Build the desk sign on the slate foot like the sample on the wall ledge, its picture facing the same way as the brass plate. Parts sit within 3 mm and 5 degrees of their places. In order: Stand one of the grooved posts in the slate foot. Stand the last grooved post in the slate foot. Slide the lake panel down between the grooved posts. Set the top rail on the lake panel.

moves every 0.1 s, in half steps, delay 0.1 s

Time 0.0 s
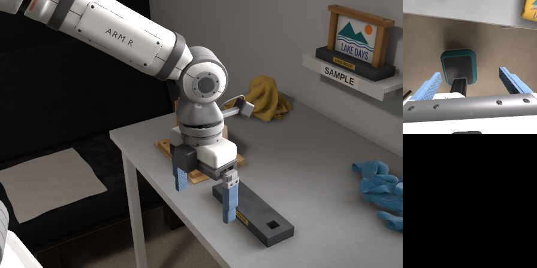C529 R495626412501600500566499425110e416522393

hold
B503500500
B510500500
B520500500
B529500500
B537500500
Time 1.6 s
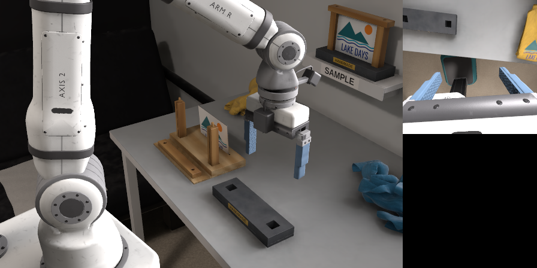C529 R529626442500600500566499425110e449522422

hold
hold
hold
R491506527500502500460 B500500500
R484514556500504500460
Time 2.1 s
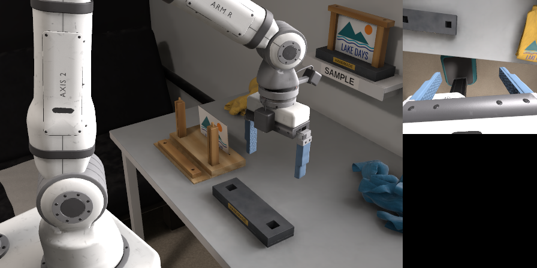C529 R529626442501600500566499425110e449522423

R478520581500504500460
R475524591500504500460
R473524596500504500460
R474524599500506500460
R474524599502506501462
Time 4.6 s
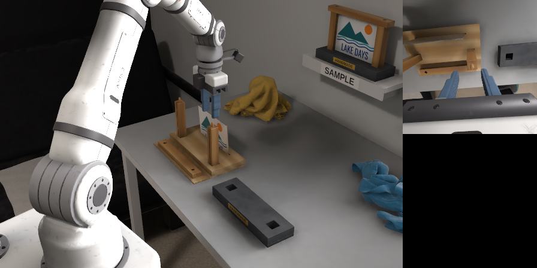C529 R500654550500600500550500413042e465546479

R509550492503498499500
R508570494
R503576499
R500570500
R500554500
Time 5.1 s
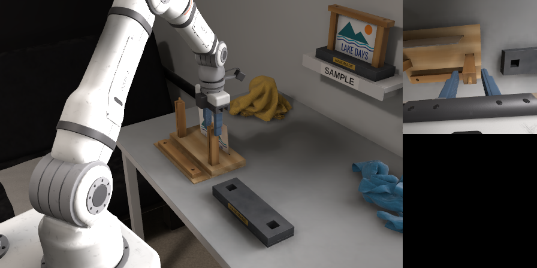C529 R501669550501600501551500414042e468551483

R501528498
R500508500
R500500500
R500500500500500500460
R500500500500500500460
R500500500500500500460
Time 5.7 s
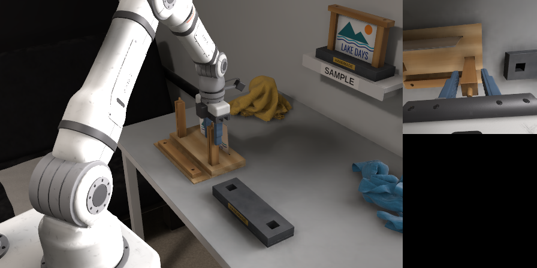C529 R502675550501600501551500414041e470554486

hold
hold
hold
R500494500
R500468500
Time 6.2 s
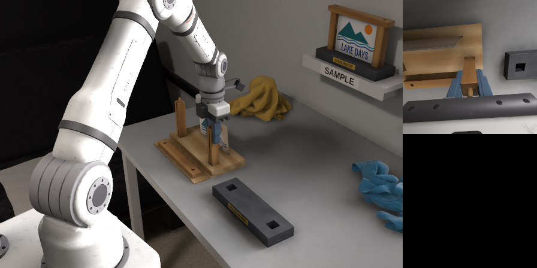C529 R502675550501600501551500414023e470554487

R501438498
R501416496500502500500
R503412490500506500500
R510438476500516500500
R520468458500526500500
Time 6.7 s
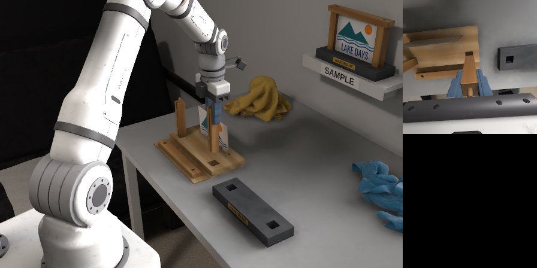C529 R502657548501600501548501412023e467547480

R525490447500532500500
R527496442500536500500
R528500440499538502500
R529500438499538502500
R529500438498536499500
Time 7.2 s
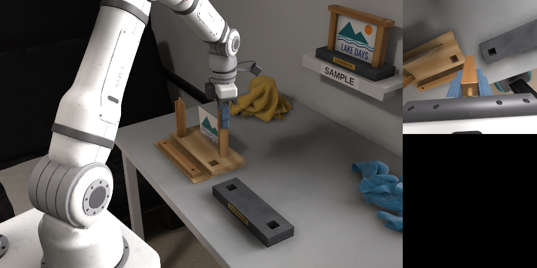C529 R509655533500600501517501402023e468541470

R528498440498536499500
R528498440500538500500
R530498440500538500500
R529500438500538500500
R528500440500538500500
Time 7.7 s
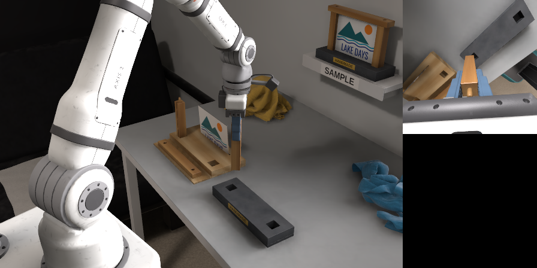C529 R517655517500600501483501402023e470537462

R528498440500538500500
R528498440498538499500
R529498438498536499500
R528500440500536500500
R528500440500538500500
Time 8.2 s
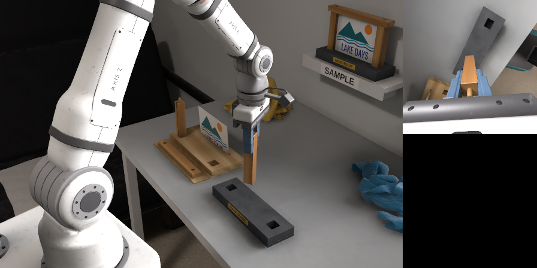C529 R525655500501600501449501414023e472534453

R530498440500538500500
R528498440500538500500
R528500440500538500500
R527500442498536499500
R525502447498532499500
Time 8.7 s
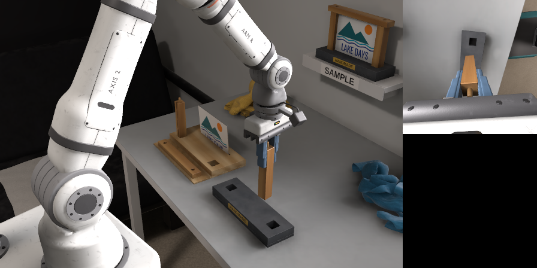C529 R533655484501600501422501437023e475532446

R519514462500524500500
R511524478500514500500
R505518491
hold
hold
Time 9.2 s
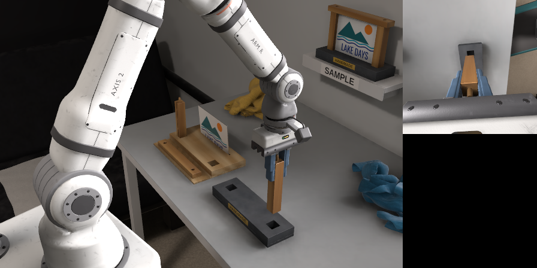C529 R536658477501600501414501450023e478533444

hold
R500500500
R499512497
R498534493
R501548492500502500500
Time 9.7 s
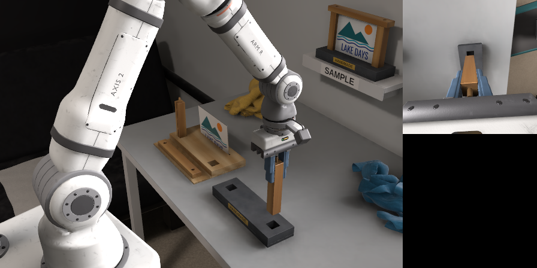C529 R536660476501600501414501449023e479534444

R501550496
R501540498
R498530499
R500526500
R500528500
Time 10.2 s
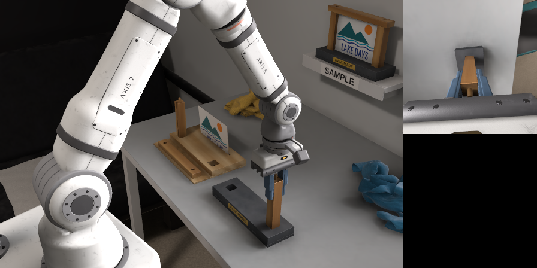C529 R536671475501600501413501450023e486538447

R500520500
R500510500
hold
hold
R500500500
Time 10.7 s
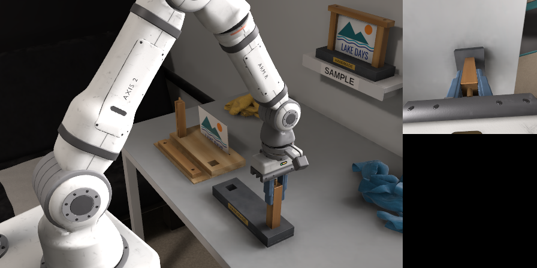C529 R536674475501600501413501450023e488540448

hold
hold
hold
R500500500500500500517
hold
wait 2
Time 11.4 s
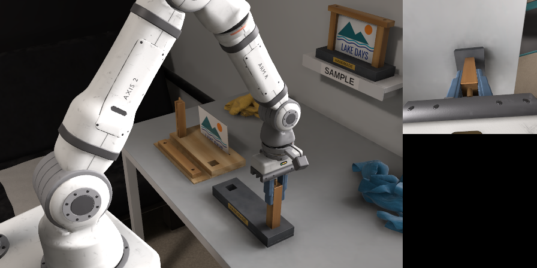C529 R536674475501600501413501450027e488540448

hold
hold
R500490500
R499464504500498500500
R493440515500494500500
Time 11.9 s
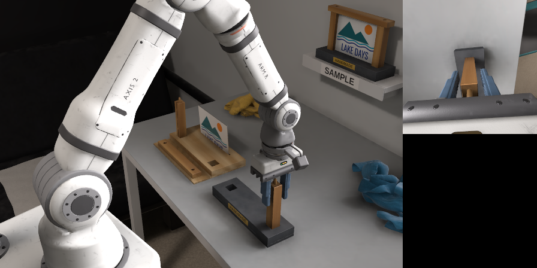C529 R536674475501600501413501450040e487540448

R481426534500486500500
R469430557500478500500
R460454579500470500500
R454480590500464500500
R452494596500462500500
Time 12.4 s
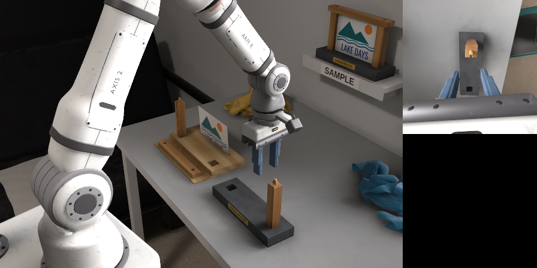C529 R530658487501600501422501437040e475533448

R450498595499462502500
R450500595500462500500
R450502595502464501500
R450500595502464501500
R450500595500462500500
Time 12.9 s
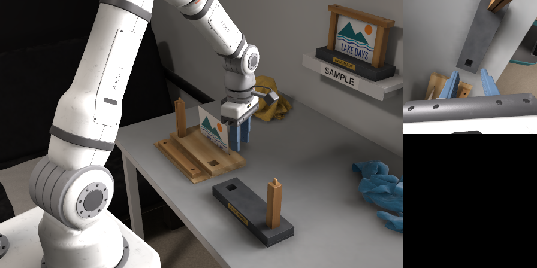C529 R517657513501600500449501414040e471536460

R452500596500462500500
R452500596502464501500
R450500595502464501500
R450500595500462500500
R450500595500462500500
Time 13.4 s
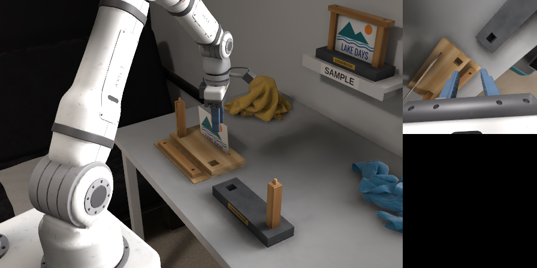C529 R503657539501600501481501402040e466542474

R452500598502462501500
R452500596502464501500
R450500595500464500500
R450500597500462500500
R450500597500462500500
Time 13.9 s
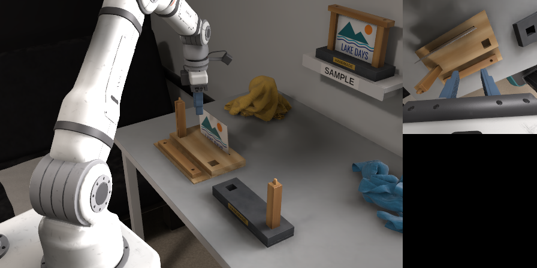C529 R490657566501600501516500401040e461553488

R452500596502464501500
R455500588502466501500
R462500572500472500500
R473500550500480500500
R488500524
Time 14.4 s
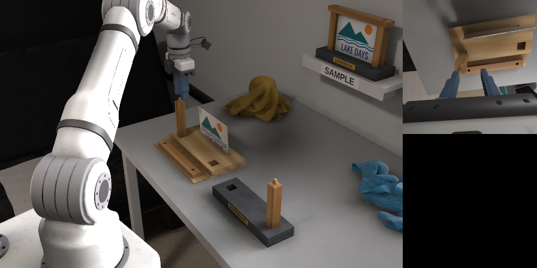C529 R478657589501600500547500412040e456569503

R498498506502498501500
hold
hold
R500522500
R500544500
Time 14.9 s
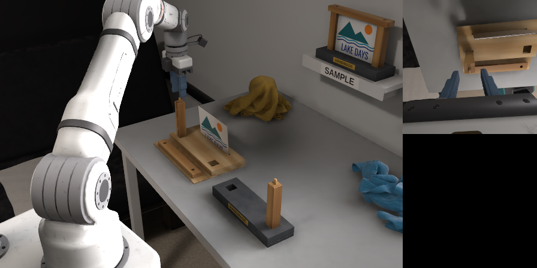C529 R476657593501600501551500414040e456572505

R501562503
R501564503
R500558500
R500544500
R501524498
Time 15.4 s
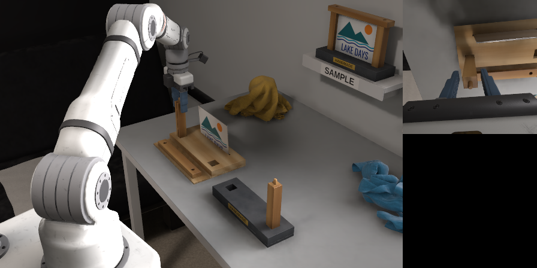C529 R476672593501600501551500414040e456578508

hold
hold
R500500500500500500460
hold
hold
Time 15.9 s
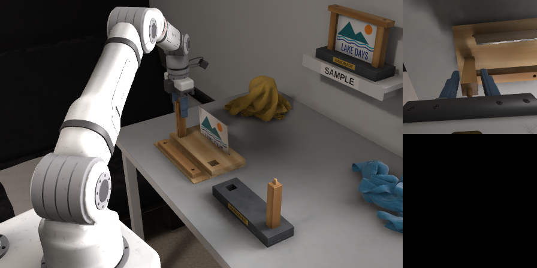C529 R476675593501600501551500414040e457579509

R498498499
hold
hold
R500494500
R500468500
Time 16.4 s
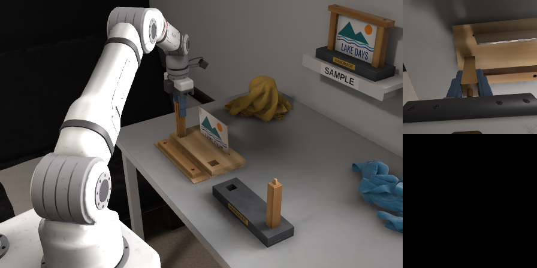C529 R476675593501600501551500414023e457579509

R501438498
R501414496500498500500
R506412489500494500500
R512438475500484500500
R520468456500476500500
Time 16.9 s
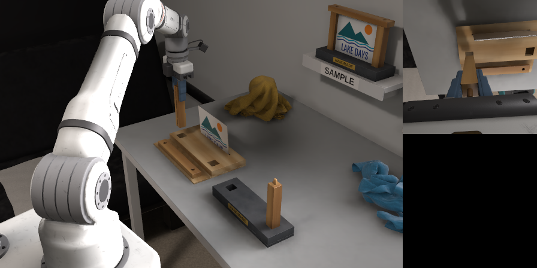C529 R477659592501600501552500415023e456572505

R525490443500468500500
R529496436500464500500
R530498434498462499500
R532498435498464499500
R532500435500464500500
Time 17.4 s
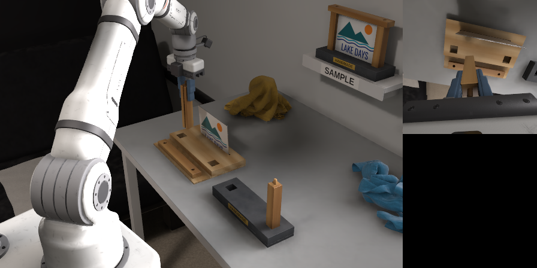C529 R484655577501600501575500434023e459558495

R530500434500462500500
R530498434498462499500
R529498436498462499500
R529500436500462500500
R530500434500464500500
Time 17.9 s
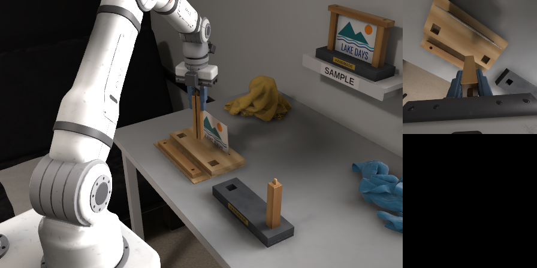C529 R492655560501600501593500464023e462549484

R530498434498464499500
R532498435498462499500
R532500435500462500500
R529500436500462500500
R529498436500462500500
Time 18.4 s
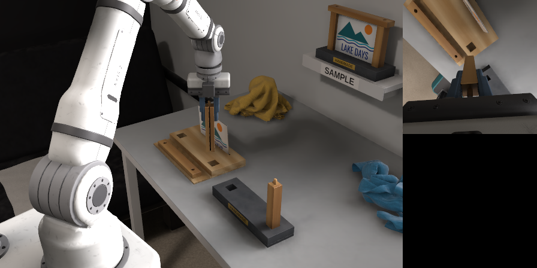C529 R500655542500600501600500498023e465542474

R529498436500462500500
R530498434498462499500
R529500436499464497500
R529500438501464498500
R527502443500466500500
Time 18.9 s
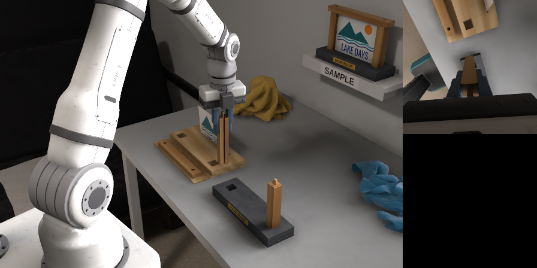C529 R508655525501600501594499533023e467537464

R519512460500476500500
R512524476498488499500
R505520491498494499500
hold
hold
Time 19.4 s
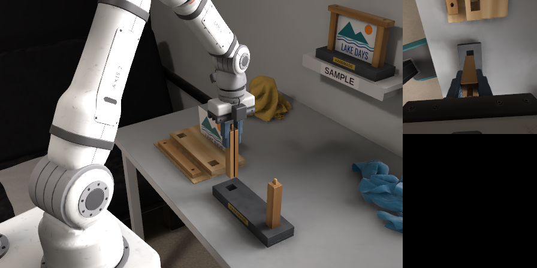C529 R513659515501600501586499550023e470536461

R498498499
R500502500
R498520506
R496540511
R497550510
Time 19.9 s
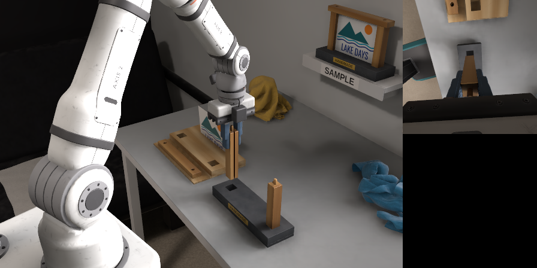C529 R513660515501600501586499550023e470537462

R499548504
R500538500
R500528500
R500526500
R500524500
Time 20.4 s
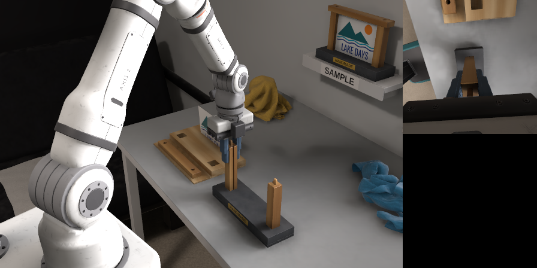C529 R512672517501600500586499551023e474542468

R500516500
hold
hold
R500500500
hold
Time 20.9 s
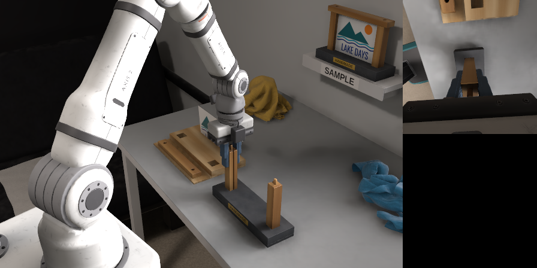C529 R512674517501600501586499550023e475543470

hold
hold
R500500500500500500517
hold
hold
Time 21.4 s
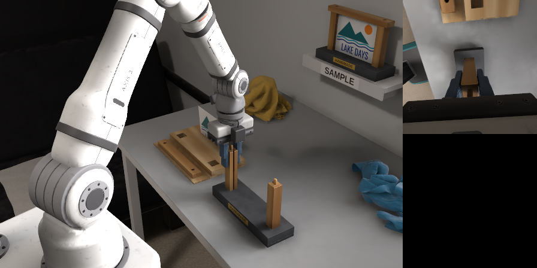C529 R512674517501600500586499550031e475543470

hold
R500490500
R500468500
R499442502
R498418506
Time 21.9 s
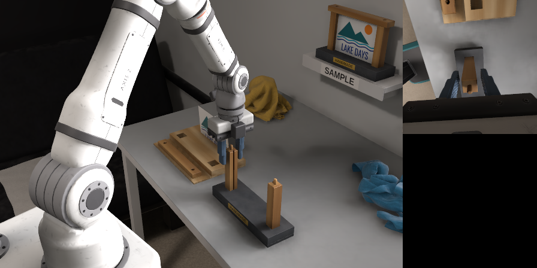C529 R512670517501600500586499550040e474542468

R497412516
R497426537
R495454561500500500497
R494488584
R493514594
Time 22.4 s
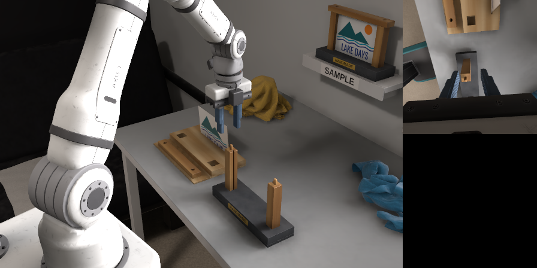C529 R511652527501600501586499550040e468537464

R491528598
R491532598502500501497
R492532596
R492530596
R492530596
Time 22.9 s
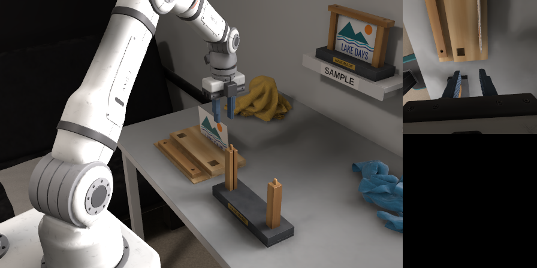C529 R509660553501600501586499550034e471550481

R492528590
R494524572
R495516547500500500497
R497506522
hold
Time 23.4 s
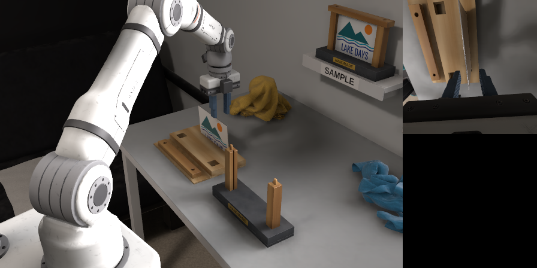C529 R507666572500600500586500550034e472565495

hold
hold
hold
hold
R501524498
R499548497
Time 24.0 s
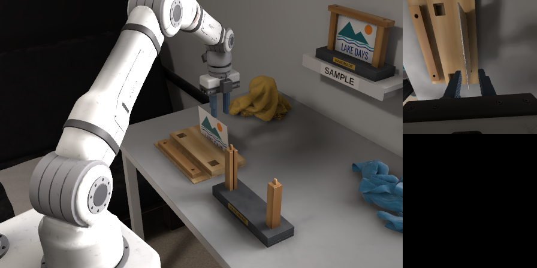C529 R508666572501600501586499550031e472566496

R501556498
R500546500
R501528498
hold
hold
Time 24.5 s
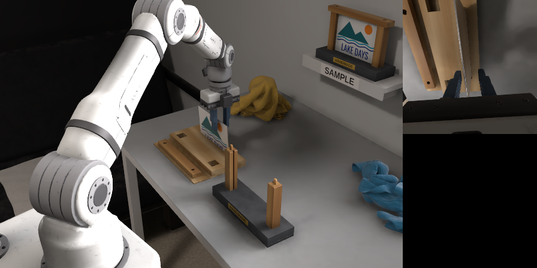C529 R508677572500600500586499550031e473571499

R498498499500500500469
hold
hold
hold
hold
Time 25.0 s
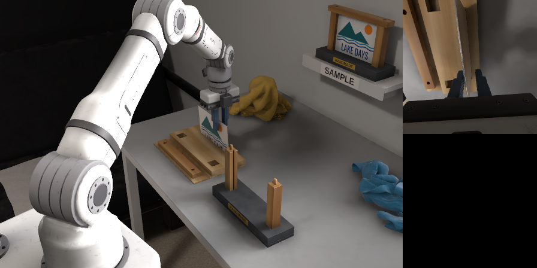C529 R507677572500600500586499550016e473571499

hold
hold
hold
R500494500
R500470500
R500440500
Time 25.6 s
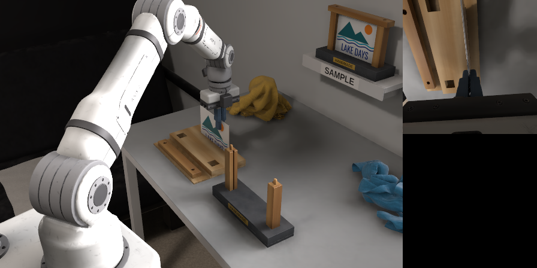C529 R507677572500600500586499550002e473571498

R501414498
R502400494
R503396484
R505400470
R512412451
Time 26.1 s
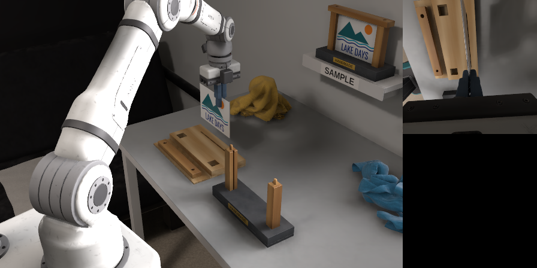C529 R508655570501600501586499550002e470560492

R517426434
R520444418
R522460406
R524478400500500500500
R526490399
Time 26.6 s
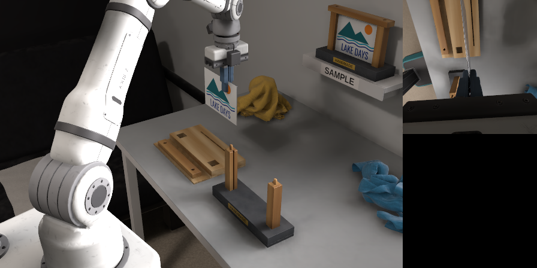C529 R513637552501600501586499550002e469544476

R526494399
R524494399
R524494399
R524494399
R526494399
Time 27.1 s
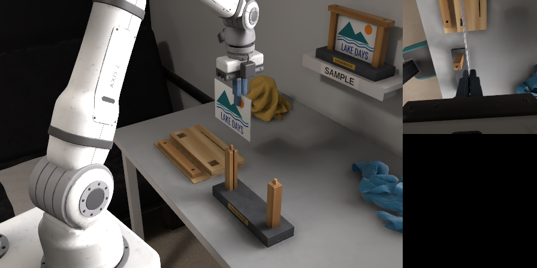C529 R519635524501600501586499550002e467534458

R524494399
R524494399
R525496403
R520496418500500500500
R515496442
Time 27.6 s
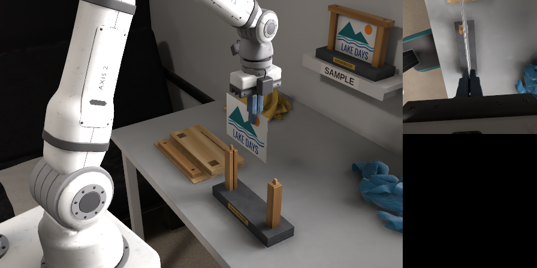C529 R526634497501600501586499550002e465528444

R508498469
hold
hold
hold
R501520498
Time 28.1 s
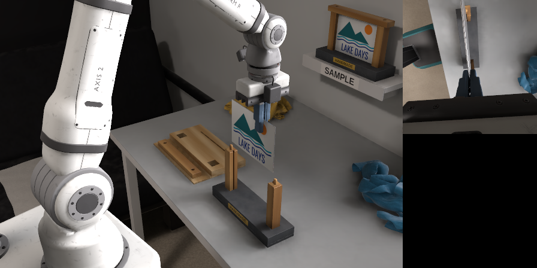C529 R528634489501600501586499551002e464527440

R501542496
R503546499
R500532500
R498514499
hold
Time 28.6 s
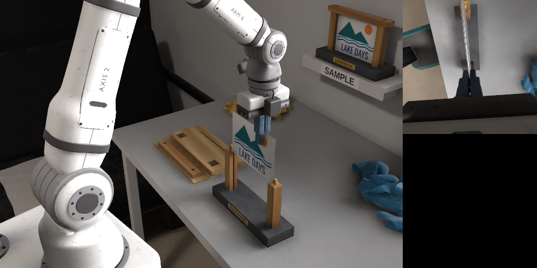C529 R529642488501600501586499551002e467529443

R500500500
hold
R500502500
R500522500
R500546500
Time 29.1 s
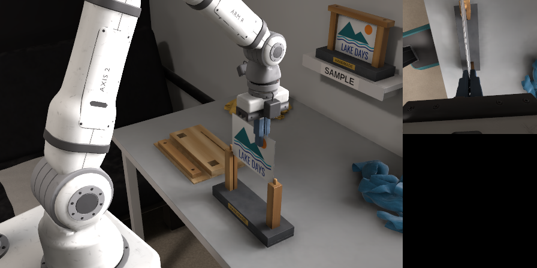C529 R529643488501600501586499551002e468529443

R500560500
R500562500
R500562500
R500564500
R500560500
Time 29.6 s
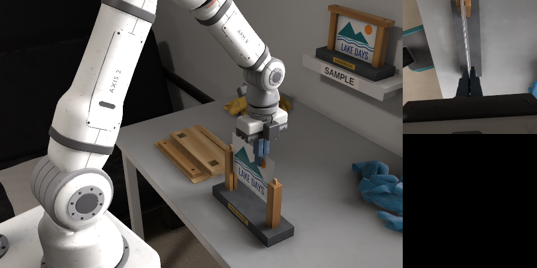C529 R529658489501600501586499551002e475533449

R500552500
R500540500
R500528500
hold
R499506497
